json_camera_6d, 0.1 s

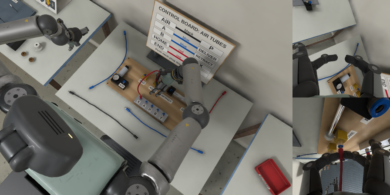R 56 -94 1192, -62 17 76, -12 95 -30, 7, tips 0 -14 128, 23 77 145, 0 11 130, -23 78 145. L -347 -329 1094, 9 -30 95, 84 -49 -23, 17, tips 0 18 129, 23 -95 135, 0 -16 131, -23 -95 135. Base. Camera 1182, -1 -30 -95
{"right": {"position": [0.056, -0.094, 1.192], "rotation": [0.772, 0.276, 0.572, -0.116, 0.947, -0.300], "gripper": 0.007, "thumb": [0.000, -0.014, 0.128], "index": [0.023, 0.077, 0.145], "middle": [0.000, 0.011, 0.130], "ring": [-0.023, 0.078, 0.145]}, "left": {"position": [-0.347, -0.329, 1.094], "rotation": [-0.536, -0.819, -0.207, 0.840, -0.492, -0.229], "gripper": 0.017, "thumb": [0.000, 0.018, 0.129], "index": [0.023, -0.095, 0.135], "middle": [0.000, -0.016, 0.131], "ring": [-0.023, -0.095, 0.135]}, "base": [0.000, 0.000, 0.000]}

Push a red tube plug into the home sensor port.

{"right": {"position": [0.056, -0.090, 1.202], "rotation": [0.774, 0.277, 0.569, -0.116, 0.946, -0.303], "gripper": 0.000, "thumb": [0.000, -0.001, 0.121], "index": [0.023, 0.077, 0.145], "middle": [0.000, -0.012, 0.113], "ring": [-0.023, 0.078, 0.145]}, "left": {"position": [-0.347, -0.329, 1.094], "rotation": [-0.536, -0.819, -0.207, 0.840, -0.492, -0.229], "gripper": 0.017, "thumb": [0.000, 0.018, 0.128], "index": [0.023, -0.099, 0.132], "middle": [0.000, -0.016, 0.131], "ring": [-0.023, -0.099, 0.132]}, "base": [0.000, 0.000, 0.000]}
